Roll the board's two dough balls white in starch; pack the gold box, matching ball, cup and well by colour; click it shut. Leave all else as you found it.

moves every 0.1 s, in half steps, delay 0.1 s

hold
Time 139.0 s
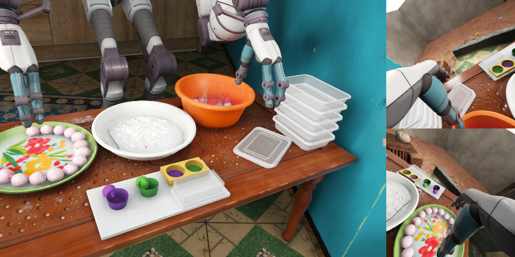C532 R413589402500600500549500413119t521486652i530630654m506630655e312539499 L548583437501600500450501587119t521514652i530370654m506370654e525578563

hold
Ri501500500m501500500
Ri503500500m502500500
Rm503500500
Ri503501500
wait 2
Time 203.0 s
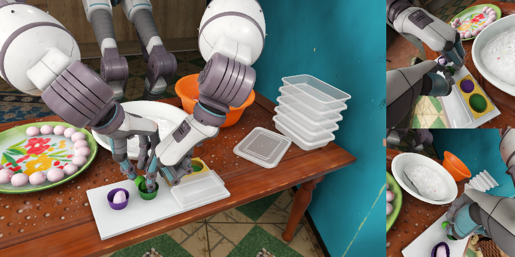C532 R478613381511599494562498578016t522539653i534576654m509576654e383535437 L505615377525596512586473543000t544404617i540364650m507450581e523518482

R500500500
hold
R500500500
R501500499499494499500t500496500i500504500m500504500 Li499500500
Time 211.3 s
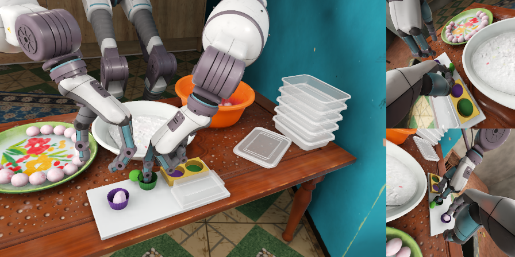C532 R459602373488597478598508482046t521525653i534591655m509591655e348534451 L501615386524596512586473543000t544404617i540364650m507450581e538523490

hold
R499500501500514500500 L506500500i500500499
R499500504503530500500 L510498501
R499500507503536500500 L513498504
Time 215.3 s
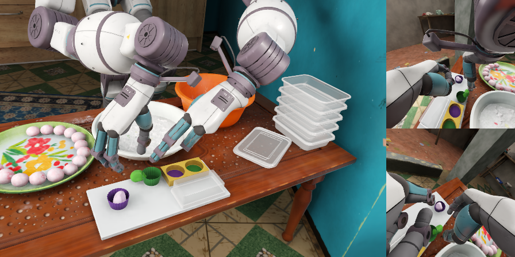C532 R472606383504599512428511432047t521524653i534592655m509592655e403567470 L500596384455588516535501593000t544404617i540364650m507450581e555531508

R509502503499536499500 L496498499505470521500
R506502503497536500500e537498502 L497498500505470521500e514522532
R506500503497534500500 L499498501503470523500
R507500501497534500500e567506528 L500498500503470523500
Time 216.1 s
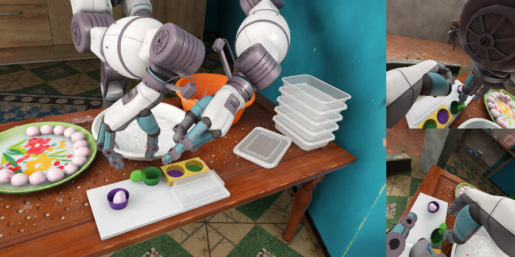C532 R475607384512599504403512478047t521524653i534592655m509592655e429568480 L498594383429570499498500600000t544404617i540364650m507450581e559541521

R504502504497530500500e564488522
R503502503499520501500
R501500499499508501500
R500500497499502501500
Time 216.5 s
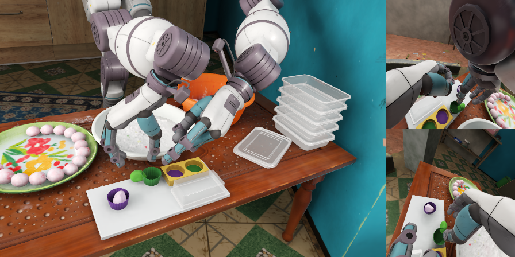C532 R476608385512599501401512497047t521524653i534592655m509592655e442566484 L498595383429570499498500600000t544404617i540364650m507450581e559541521

hold
hold
hold
Lt500502503i499500500
Lt499519518i495502501m500500502
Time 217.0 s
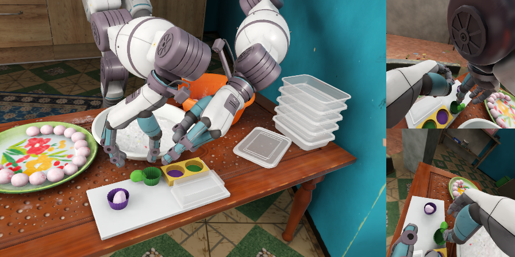C532 R476608384512599500401512497047t521524653i534592655m509592655e442566484 L498595383429570499498500600000t544404617i540364650m507450581e559541521

Lt491557537i490504502m501499506
Lt485586534i487506503m501499507
Lt483580517m501497509
Lt485552501i492504501
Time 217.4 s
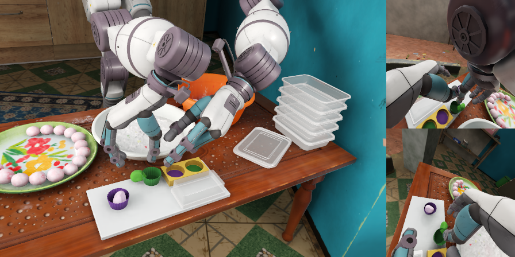C532 R476608384512599500401512497047t521524653i534592655m509592655e442566484 L498595383429570499498500600026t537455653i530367652m508449586e559541521

Lt490530494m500497505
hold
Lt498508498
R504508501499502501500t501501500i500499500m500499500 Lt500494501i500503501
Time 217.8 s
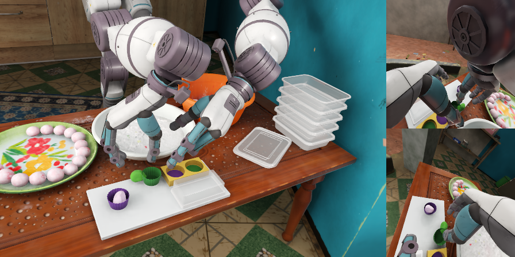C532 R476608384512599500401512497047t521524653i534592655m509592655e442566484 L498595383429570499498500600082t522511652i522371653m508446593e559541521

R510526504499502504500e496498493 Lt500489502i499506502
R511538505500502506500e485498483 Lt500486501i499509502
R506544503502502507500e481498479 Lt500488500i500510501
R504540501500502506500e483498484 Lt500491500i500510500
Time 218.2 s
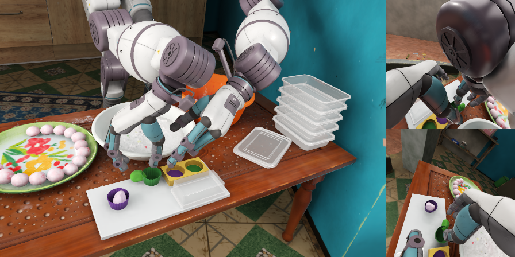C532 R477612385509600500400509498046t521525653i534591655m509591655e440565483 L498594383429570499498500600071t522502654i521377655m508446593e559540521

R500532500e484500488 Lt500491500i500506499
R500520500e486502492 Lt500490500i500506499
R500510500e486502492 Lt500489500i500508500
Re488500492 Lt500490500i500510500
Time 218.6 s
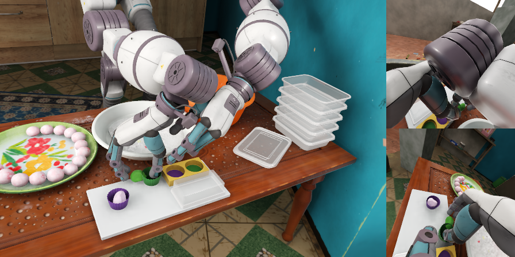C532 R477619385506600500400506499046t522525653i534591655m509591655e437565480 L498595383429570499498500600053t522490654i521388655m508446593e559541521

Lt500491500i500511500
Lt500492500i500510500
Lt500494500i500510500
Lt500498500i500505500
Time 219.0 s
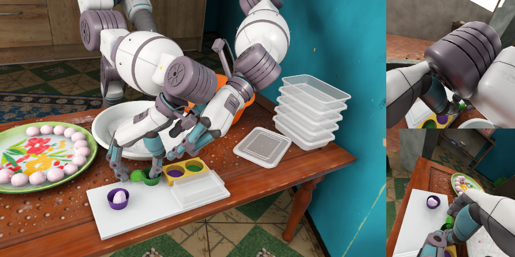C532 R477620385506600500400506499046t522525653i534591655m509591655e436565479 L498595383429570499498500600034t522478654i521401655m508446593e559541521

Lt500498500i501506500
Lt500498499i500504499m500500499
R501502501500496500500t500504500i500495500m500496500 L499506499t500499500i500503500m500500499
R503506500500486503500t500507500i500492500m500493500 L496518499499502501500m501500500
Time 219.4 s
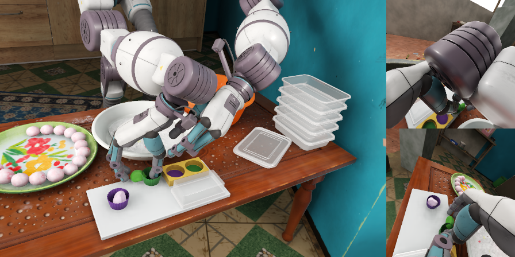C532 R477620385507600500400507499046t522525653i534591655m509591655e436565479 L498595383429570499498500600027t521474653i522409655m508446593e559541521

R503506500502484504500t500510500m500490500 L493528499500504503500m500500501
R500504500t500505500i500494500m500495500 L491530497500504503500
R500504500t500504500i500495500m500495500 L491530497500504503500
Rt500499500i500498500m500499500 L492530500500504503500
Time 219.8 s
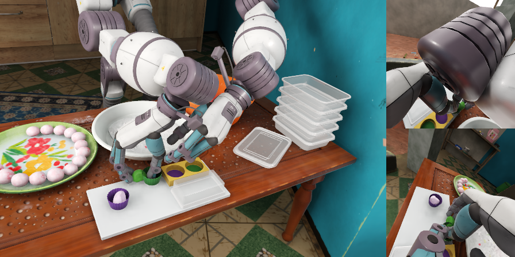C532 R478620385505600501401505491029t522533653i534583655m509582655e434566479 L496599383428569500500500600027t521474654i522410655m509446593e555543519

Rt500502499i500498499m500498499 L493526499500504503500
Rt500503499i500498499m500498499 L493524499500504503500
L493518499
Rt500502500
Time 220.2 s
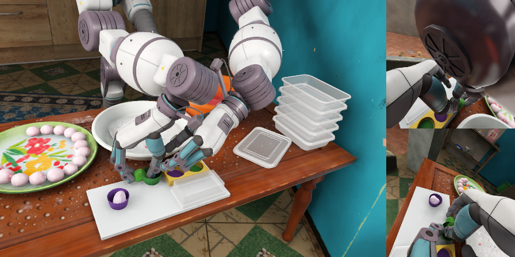C532 R478621385505600501401505491025t522534653i534580654m509580654e435566479 L494605383426568503504500600027t521474654i522410655m509446593e549545518

L500504500500500500500
L500502500
hold
hold
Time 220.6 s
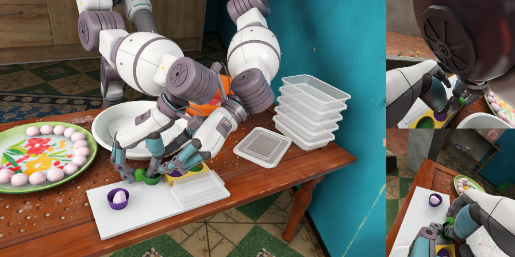C532 R478620385505600501401505491023t522536653i534579654m509579654e435566479 L494606383426567503504500600027t521474654i522410655m509446593e548546517

L494514500500502500500t500498500i500503500e494500495
L489526500t500494499i501506499m500500498e484502491
L483532500500504503500t500498500i500502500m500500499e476506491
L483530500m500500501e474508489
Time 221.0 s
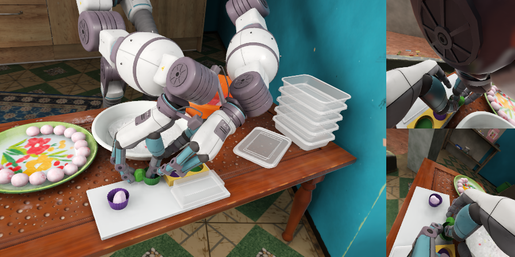C532 R478620385505600501401505491023t522536653i534579654m509579654e434566479 L493609383426567504505500600023t521472653i522412655m509446593e547546516

L480524501500504500500t500501500m500500501
L477512501
L484506502
hold
